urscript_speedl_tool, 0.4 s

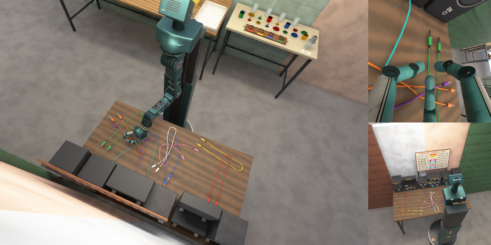R -268 1295 541, -83 53 -19, -46 -42 78, 22, tips 0 -19 152, 16 10 152, -17 10 152. Base. Camera 1374, 10 88 47, 99 -11 0

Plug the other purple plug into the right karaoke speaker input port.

speedl(in_tool([-0.059, 0.119, 0.049, -0.43, -0.42, 0.39]), a=5)
rq_move(217)
set_thumb([0.000, 0.000, 0.000])
set_index([0.000, 0.000, 0.000])
set_middle([0.000, 0.000, 0.000])
set_base([0.000, 0.000, 0.000])
